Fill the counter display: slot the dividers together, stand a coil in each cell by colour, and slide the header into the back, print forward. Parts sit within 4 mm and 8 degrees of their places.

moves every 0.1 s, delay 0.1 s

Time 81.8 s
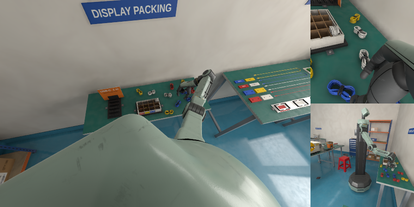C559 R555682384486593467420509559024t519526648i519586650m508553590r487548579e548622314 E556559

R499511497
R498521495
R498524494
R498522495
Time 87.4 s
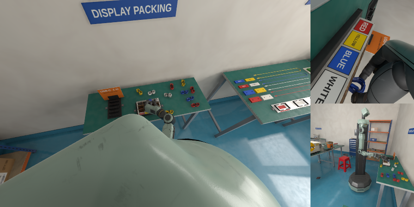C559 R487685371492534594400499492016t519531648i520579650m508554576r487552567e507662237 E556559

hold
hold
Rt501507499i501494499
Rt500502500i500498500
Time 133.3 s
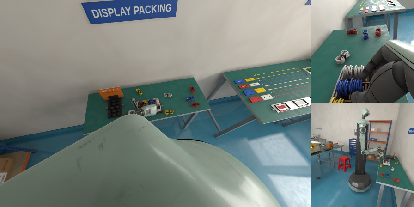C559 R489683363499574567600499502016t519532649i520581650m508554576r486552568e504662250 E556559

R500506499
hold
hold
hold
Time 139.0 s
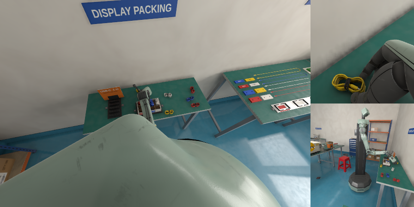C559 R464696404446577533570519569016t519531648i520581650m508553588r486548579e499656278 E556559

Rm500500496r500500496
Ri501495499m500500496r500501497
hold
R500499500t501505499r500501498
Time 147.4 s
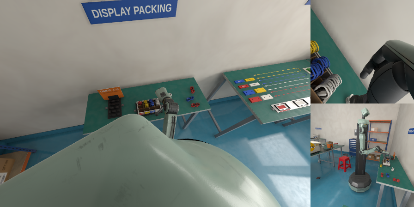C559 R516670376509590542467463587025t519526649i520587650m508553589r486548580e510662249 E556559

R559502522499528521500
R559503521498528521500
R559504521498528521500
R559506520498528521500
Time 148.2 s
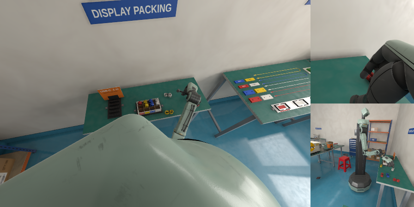C559 R566674394481590540566482573025t519526649i520587650m508553589r486548580e523657273 E556559

R549510513500532518500
R545511510502533516500
R538512506504532514500
R529512505506529511500
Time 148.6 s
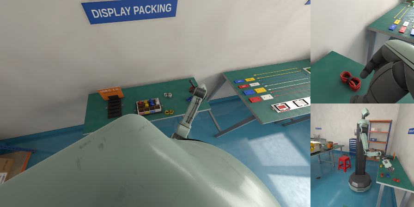C559 R586678399480583552594502533025t519526649i520587650m508553589r486548580e530652282 E556559

R518514504505521507500
R508513504504513504500
R502508502
R500503501500502500500
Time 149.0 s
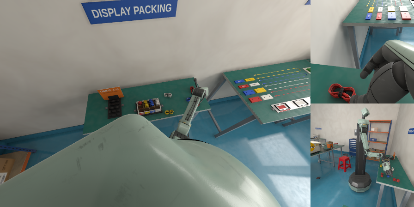C559 R591683401486578561599509512025t519526649i520587650m508553589r486548580e530651284 E556559

R500501500
hold
R500503501
R498511506
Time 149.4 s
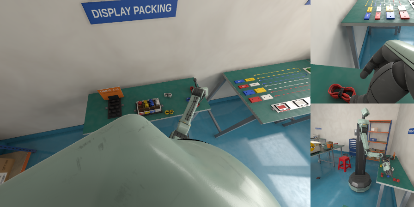C559 R591684401486579560599509511025t519526649i520587650m508553589r486548580e530651285 E556559

R497519511
R497522512
R497519511
R498514508
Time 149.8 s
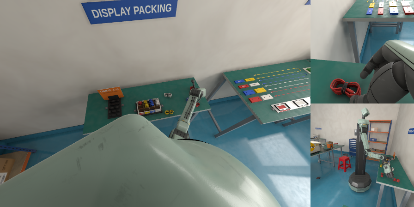C559 R590692406486579560599509511025t519526649i520587650m508553589r486548580e530650288 E556559

R499510505t500503500i500497500
R499506503t500506500i500494500
R500503502
R500502501t500505500i500494500
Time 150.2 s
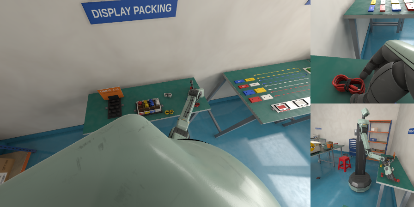C559 R590696408486579560599509511018t519530649i520582650m508553589r486548580e530649289 E556559

Rt500504500i501494500
Rt500501500i500498500
Rt501504499i501495499m500500499r500500499
Rt501507498i501493498m500500496r500500496
hold
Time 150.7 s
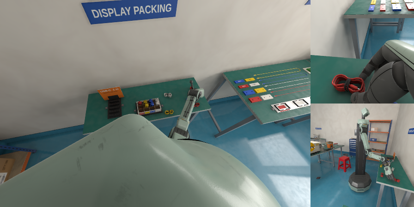C559 R590696408486579560599509511016t520531649i520580651m508553589r486548579e530649289 E556559

R500497500500499500500t500509498i501491498m500500496r500500496
R499487498498495498500m500500496r500500497
R496479496497489496500t500509498m500500496r500500497
R491479493496482494500i501491498m500500496r500501497
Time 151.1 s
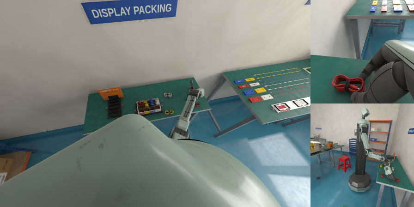C559 R589692408485580558598507517015t519532648i520579650m508553583r486548574e531649288 E556559

R487481490496476493500t501510498m500500496r500501497
R481482487497473492500r500501497
R475481485499472490500m500500497r500501497
R469481484502472489500t501509498m500501497r500501497
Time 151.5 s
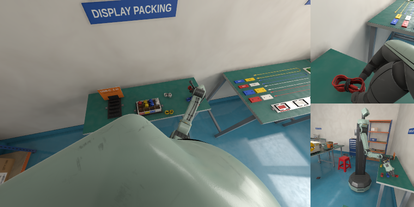C559 R582684402476585546586497551015t519532648i520579650m508553579r486550570e530652281 E556559

R462480481504471488500
R456481479506470486500r500501498
R451481477508470484500
R447482476510470484500
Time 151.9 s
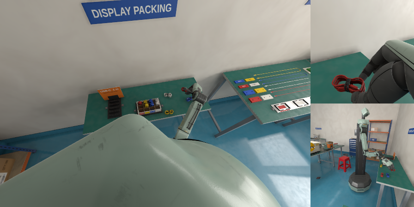C559 R564675393476588541553477581015t519532648i520579650m508554576r486551567e523658269 E556559

R444484475511472483500
R443485475511474482500
R442487476510475482500
R442488476510476481500
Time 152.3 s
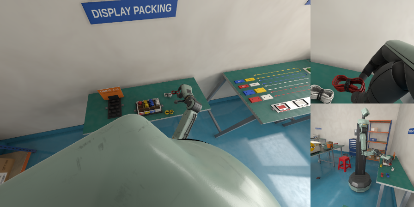C559 R540668382483587546507454589015t519532648i520579650m508554576r486551567e514661255 E556559

R442490476510477480500
R441491476509478480500
R441492476509478480500
R441494476509478479500
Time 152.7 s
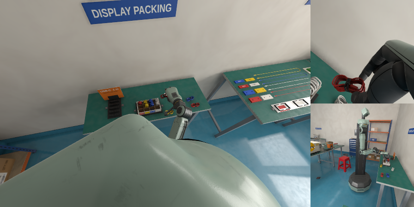C559 R515663372494583555462447576015t519532648i520579650m508554576r486551567e508662242 E556559

R441496476508478478500
R441498476509476477500
R443501477510475476500
R447504478511474477500
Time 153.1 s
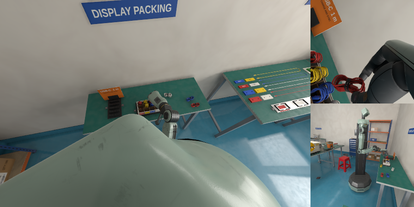C559 R490661361502575566423459549015t519532648i520579650m508554576r486551567e508662232 E556559

R455508481514474479500
R463511484516474481500
R475514488516477484500
R486515492516481488500
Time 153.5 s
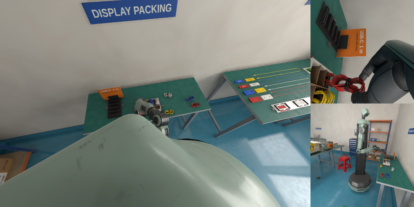C559 R471663354496558582402483508015t520532648i520579650m508554576r486551567e510661227 E556559

R493517495513486492500
R497518498509491495500
R499514500505495497500
R500506500502498499500
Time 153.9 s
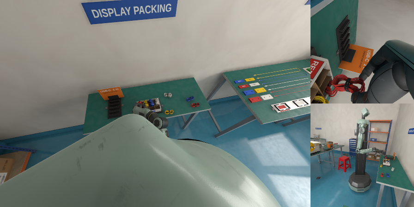C559 R468670353486543589401494488015t520532648i520579650m508554576r486551567e509660224 E556559

hold
hold
R497505505501501500500
R495509509502502500500
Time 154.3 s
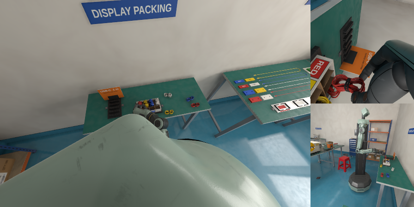C559 R468671353486542590401495487015t520532648i520579650m508554576r486551567e509660224 E556559

R497509506
R499506501
R501503495
R502502491499500500500
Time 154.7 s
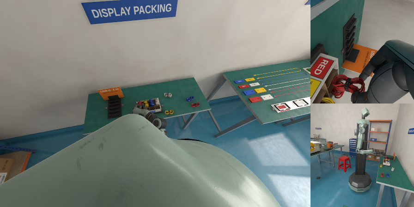C559 R467674355487541590401495488015t520532648i520579650m508554576r486551567e510660223 E556559

R500504497496500499500
R499507506492500498500
R497513512487500497500
R497518514483501497500
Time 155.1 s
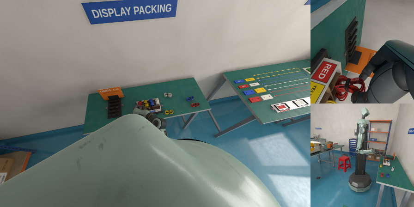C559 R467677355488549586401496489015t520532648i520579650m508554576r486551567e510661229 E556559

R499516510488501498500
R500512503496500499500
R500507499
hold
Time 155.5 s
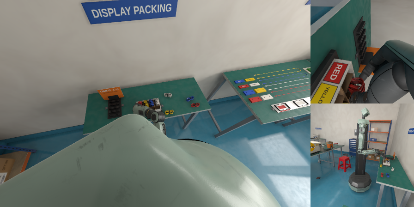C559 R466684358490560579401497490015t519532648i520579650m508554576r486551567e509662234 E556559

hold
hold
Rt501506499i501493498
Rt500502500i500498500
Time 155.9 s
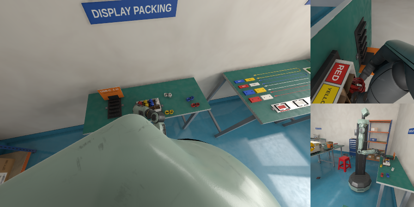C559 R466684358490560579401497490015t519532648i520579650m508554576r486551567e509662234 E556559

Rt500499500i500501500
hold
Rt501499500i500501500
Rt501499500
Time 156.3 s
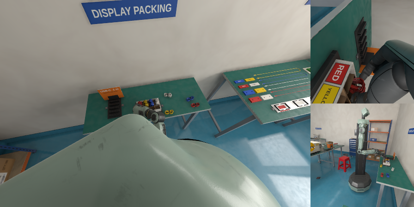C559 R466684358490560579401497490018t519531649i520581650m508554576r486551567e509662234 E556559

Rt501498500i500501500
Ri500501500
R500499500
R501497500t500501500i500501500m500499504r500499504
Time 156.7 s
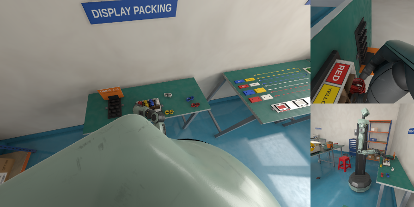C559 R466684358490560579401497490020t519529649i520582651m508554576r486551567e509662234 E556559

R501495500m500498508r500499506
R502494501m500498509r500500508
R502494501m500498505r500499507
R502494501m500499504r500499506
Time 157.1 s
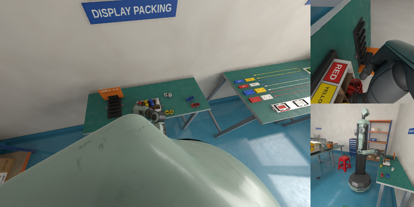C559 R467682358490560579401497490018t520530649i520583651m508552584r486550574e509662235 E556559

R502493501m500500503r500498504
R504488503497502502500
R508483507493506505500m499501502
R520482515485513509500m499501502r500500501
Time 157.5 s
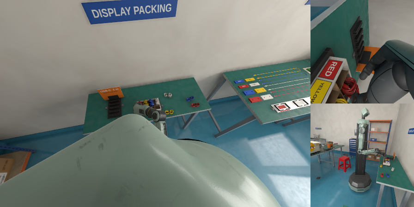C559 R468678359491563577400495492018t520530649i520583651m508551587r486548579e509662238 E556559

R534483523478519513500t500499500
R545484527476523515500t500496500i499503499
R552486529476524516500
R555489529477524516500
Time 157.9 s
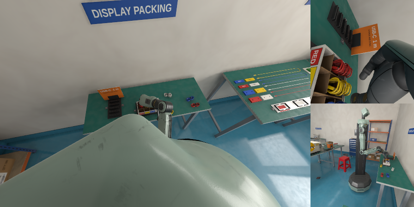C559 R485671368496583555406478526021t519528649i520584650m508552589r486548580e510661256 E556559

R557491529478524516500
R557494528479524517500t500499500
R558497528480524518500
R557502528481525520500
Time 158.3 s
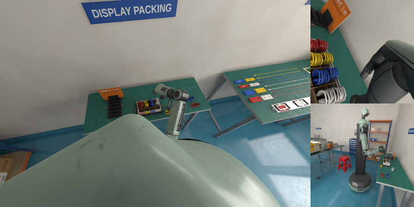C559 R507669378488595530427471561024t519526649i520586650m508552589r486548580e517658271 E556559

R556506527482525521500
R551511525483525521500
R546515524483525521500
R537520521483524521500
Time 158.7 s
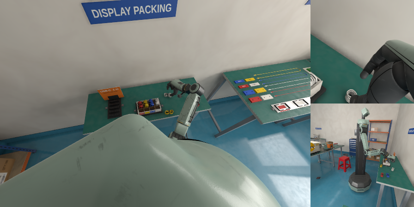C559 R532672391461592509470478593024t519526649i520586650m508552589r486548580e531650287 E556559

R529524519485523520500
R516525513489518514500
R504522508493512508500
R499514503497506503500
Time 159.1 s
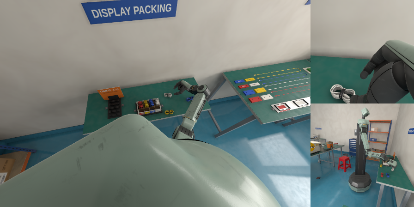C559 R542681398440580506503495600024t519526649i519586650m508552589r486548580e536646290 E556559

hold
R499501500
R499500500500500500500
hold
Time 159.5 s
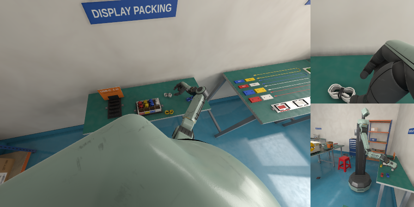C559 R542683398439579506506497600024t519526649i519586650m508552589r486548580e536647290 E556559

R499502500
R494510501
R488519501
R487522501
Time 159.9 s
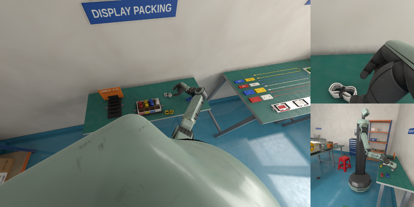C559 R539687398438579506506497600024t519526649i519586650m508552589r486548580e534647290 E556559

R488520501
R491516501
R494511501t500502500i500499500
R496507500t500505500i500496500
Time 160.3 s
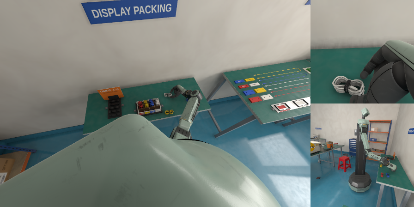C559 R535695399438579506506497600024t519526649i520586650m508552589r486548580e533648289 E556559

R497504500t500505500
Rt500505500i500496500
R500500500t500504500i500496500
Rt500504500i501496500
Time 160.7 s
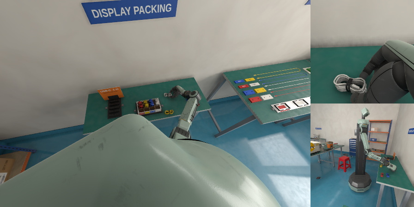C559 R534696399439579506506497600017t520531649i520583650m508552589r486548580e532649289 E556559

Rt500501500i500499500
Rt500504499i500496499m500500499r500500498
Rt501507498i501492498m500500496r500500496
R500498500501500499500
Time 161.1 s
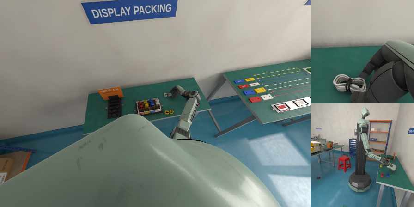C559 R534696399439579506506497600015t520532649i520582650m508552588r486549578e532649289 E556559

R499489499503498497500t500508498i501492498m500500496r500500496
R498479498507494494500m500500496r500500497
R495473494514488489500r500500497
R490471487520483484500t501508499m500500496r500501497
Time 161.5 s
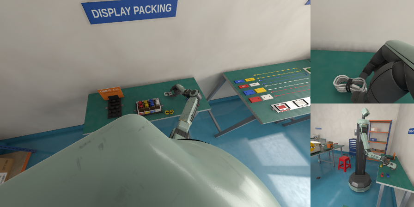C559 R533688398446584511495484599015t519533648i520581650m508552583r486549574e530650286 E556559

R486470480523482481500
R482471475523481481500m500500496r500501497
R479472470523480481500
R477474466523480482500t502508498m500501497r500501497
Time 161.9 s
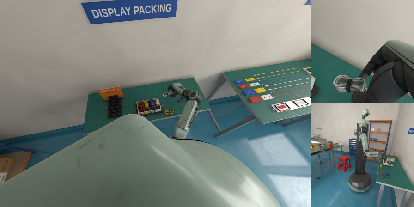C559 R527675388467590530460458582015t519533649i520581650m508552578r486550570e524656274 E556559

R476477463522480482500
R475479461522480481500
R475483461523480481500m500501499r500501499
R475487462523480482500
